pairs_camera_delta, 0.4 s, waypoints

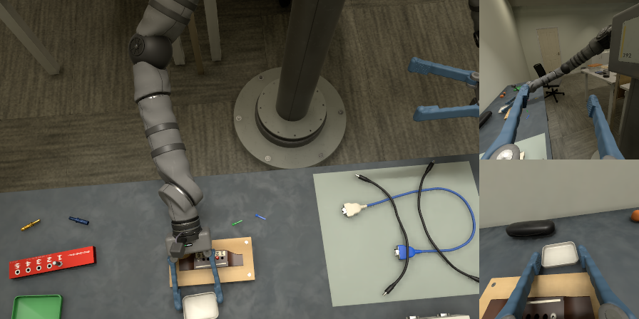R -94 321 928, 15 98 15, -99 15 -4, 79. L 351 -141 791, -99 -12 13, 17 -80 58, 124. Camera 1001, -1 -32 -95

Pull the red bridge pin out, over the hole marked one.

R: position x=+0 y=+0 z=+2 rotation rx=+0.7 ry=+0.0 rz=+0.1 grip=+19 | L: position x=+0 y=+0 z=+0
